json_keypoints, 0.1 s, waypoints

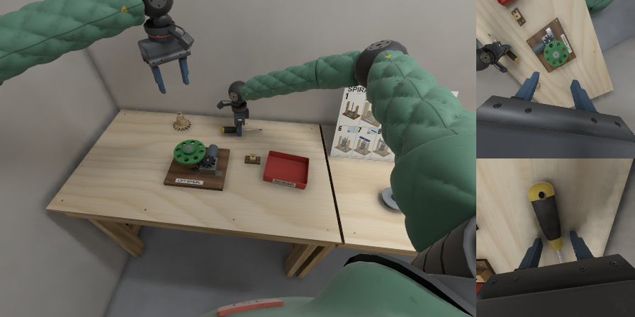R 890 -277 13, -1 0 -100, 97 -24 -1, 54. L 721 -28 399, 0 0 -100, -35 93 0, 62. Base. Head -18 49. Camera 143 -27 724, 61 -20 -76, -31 -95 0
{"right": {"points": [890.6, -276.7, 133.2, 853.5, -268.3, 13.5, 925.6, -286.3, 12.9]}, "left": {"points": [721.0, -27.7, 518.7, 706.5, 10.9, 398.7, 735.7, -66.0, 398.6]}, "base": [0.0, 0.0, 0.000], "head": [-0.317, 0.856]}

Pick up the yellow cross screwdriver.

{"right": {"points": [890.3, -276.4, 133.4, 853.5, -267.8, 13.6, 925.5, -285.9, 13.2]}, "left": {"points": [720.3, -27.5, 519.1, 705.8, 11.2, 399.2, 735.0, -65.8, 399.1]}, "head": [-0.314, 0.854]}
